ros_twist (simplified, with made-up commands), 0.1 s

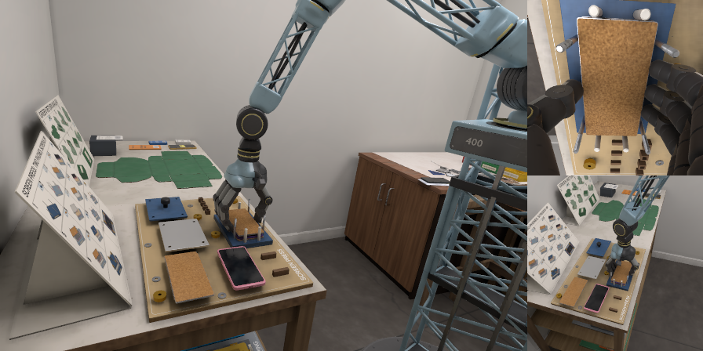R 554 -446 55, 2 0 -100, 98 -22 2, 72, tips 0 -50 176, 30 46 178, 0 46 178, -30 46 178. Camera 1022 241 472, -58 -75 -32, -81 58 9

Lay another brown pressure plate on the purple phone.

twist: {linear: {x: 0.000, y: 0.000, z: 0.000}, angular: {x: 0.00, y: 0.00, z: 0.00}}
gripper: {position: 0.058}
thumb: {thumb_x: 0.000, thumb_y: 0.000, thumb_z: 0.000}
index: {index_x: 0.000, index_y: 0.000, index_z: 0.000}
middle: {middle_x: 0.000, middle_y: 0.000, middle_z: 0.000}
ring: {ring_x: 0.000, ring_y: 0.000, ring_z: 0.000}
